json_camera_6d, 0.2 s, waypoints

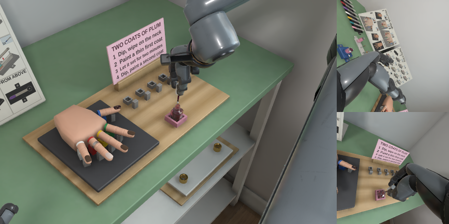R 25 -61 899, -9 72 68, -24 -68 69, 8, tips 17 34 124, 24 58 125, 6 59 125, -14 43 56. L -247 126 469, 2 -79 61, 98 -11 -17, 96, tips 17 13 122, 29 -106 123, 6 -107 125, -18 -107 121. Base. Camera 702, 8 -72 -69
{"right": {"position": [0.025, -0.061, 0.899], "rotation": [-0.967, 0.100, -0.235, -0.238, -0.683, 0.690], "gripper": 0.008, "thumb": [0.017, 0.034, 0.124], "index": [0.024, 0.058, 0.125], "middle": [0.006, 0.059, 0.125], "ring": [-0.014, 0.043, 0.056]}, "left": {"position": [-0.247, 0.126, 0.469], "rotation": [-0.202, -0.604, -0.771, 0.979, -0.107, -0.173], "gripper": 0.096, "thumb": [0.017, 0.013, 0.122], "index": [0.029, -0.106, 0.123], "middle": [0.006, -0.107, 0.125], "ring": [-0.018, -0.107, 0.121]}, "base": [0.000, 0.000, 0.000]}

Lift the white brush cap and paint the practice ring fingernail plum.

{"right": {"position": [0.018, -0.061, 0.884], "rotation": [-0.966, 0.101, -0.237, -0.240, -0.689, 0.684], "gripper": 0.000, "thumb": [0.019, 0.048, 0.119], "index": [0.023, 0.051, 0.122], "middle": [0.006, 0.052, 0.122], "ring": [-0.013, 0.042, 0.057]}, "left": {"position": [-0.247, 0.126, 0.469], "rotation": [-0.202, -0.604, -0.771, 0.979, -0.107, -0.173], "gripper": 0.096, "thumb": [0.017, 0.013, 0.122], "index": [0.029, -0.106, 0.124], "middle": [0.006, -0.107, 0.125], "ring": [-0.018, -0.107, 0.121]}, "base": [0.000, 0.000, 0.000]}
